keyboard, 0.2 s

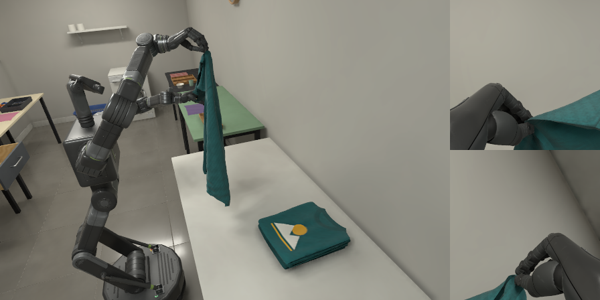R -91 170 1106, 82 57 -3, 57 -82 1, 0, tips 16 37 125, 21 50 126, 8 48 125, -11 42 119, -28 49 109. L -149 511 1447, 80 50 -33, -58 49 -65, 0, tips 15 -40 125, 22 -51 126, 4 -49 126, -12 -47 122, -28 -49 109. Base. Camera 1817, -4 50 87, 100 7 0

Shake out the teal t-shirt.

R> d1 f8 s12 q3 L> a11 r25 w15 i5 e1
